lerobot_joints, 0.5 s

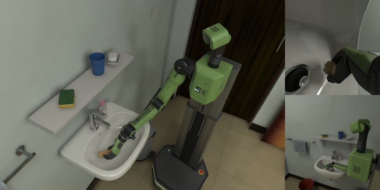R joints 14 13 69 -31 -49, 604 -333 839, 35 -64 -68, 83 56 -9, 44, tips 14 22 124, 21 83 127, 5 78 127, -13 77 122. Torso joints 826. Camera 1180 315 2164, -60 -43 -67, -62 78 7
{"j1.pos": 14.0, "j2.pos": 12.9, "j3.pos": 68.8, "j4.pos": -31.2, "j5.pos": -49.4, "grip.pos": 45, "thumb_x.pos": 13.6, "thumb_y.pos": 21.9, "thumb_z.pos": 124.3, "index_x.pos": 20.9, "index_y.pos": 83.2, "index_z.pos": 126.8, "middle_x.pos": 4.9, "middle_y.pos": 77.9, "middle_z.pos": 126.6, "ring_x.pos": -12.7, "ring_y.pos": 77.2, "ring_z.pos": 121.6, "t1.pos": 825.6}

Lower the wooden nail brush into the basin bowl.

{"j1.pos": 14.8, "j2.pos": 12.1, "j3.pos": 61.7, "j4.pos": -24.7, "j5.pos": -50.5, "grip.pos": 30, "thumb_x.pos": 12.6, "thumb_y.pos": 35.9, "thumb_z.pos": 121.3, "index_x.pos": 20.9, "index_y.pos": 82.3, "index_z.pos": 126.8, "middle_x.pos": 5.3, "middle_y.pos": 60.7, "middle_z.pos": 121.6, "ring_x.pos": -12.7, "ring_y.pos": 76.3, "ring_z.pos": 121.6, "t1.pos": 825.6}
